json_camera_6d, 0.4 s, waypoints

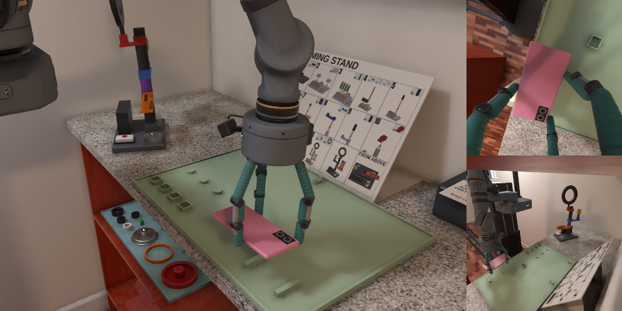R 54 124 714, -6 92 39, -13 -40 91, 100. Camera 1386, -1 -90 -43
{"arm": {"position": [0.054, 0.124, 0.714], "rotation": [-0.989, 0.003, -0.145, -0.134, -0.398, 0.908], "gripper": 0.100}}

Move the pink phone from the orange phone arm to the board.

{"arm": {"position": [0.085, 0.171, 0.707], "rotation": [-0.996, 0.042, -0.082, -0.092, -0.421, 0.902], "gripper": 0.092}}
